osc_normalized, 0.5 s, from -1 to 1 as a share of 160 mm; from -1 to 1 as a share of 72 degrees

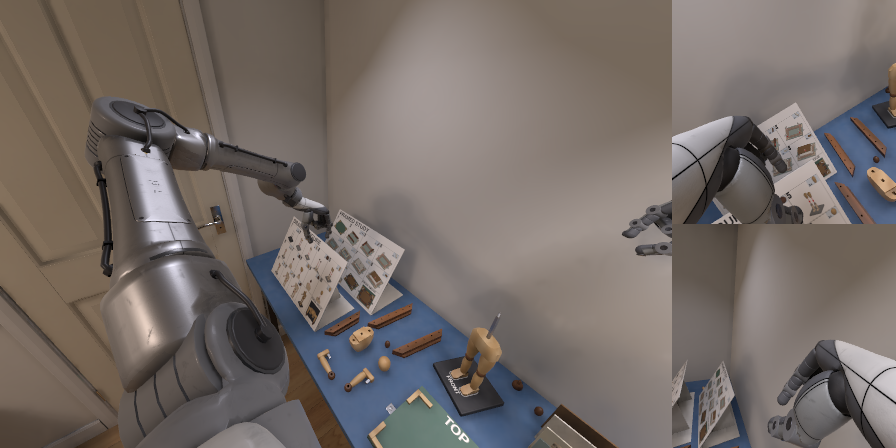R 702 62 598, -16 57 -80, 66 67 34, 7, tips 16 34 135, 17 67 135, 7 47 80, -11 44 71. L 454 665 377, -2 -15 -99, -100 6 1, 26, tips 14 -21 134, 16 -81 136, 7 -47 80, -11 -44 71. Base. Head 55 30. Camera 109 73 823, 49 71 -50, 82 -57 0

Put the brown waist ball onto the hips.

[-0.005, 0.008, 0.002, 0.000, 0.000, 0.000, 0.87, 0.000, 0.000, 0.000, 0.000, 0.000, 0.000, 0.000, 0.000, 0.000, 0.000, 0.000, 0.000, -0.004, 0.007, -0.002, 0.000, 0.000, 0.000, 0.49, 0.000, 0.000, 0.000, 0.000, 0.000, 0.000, 0.000, 0.000, 0.000, 0.000, 0.000, 0.000, -0.107, 0.383, -0.045, 0.000, 0.000]
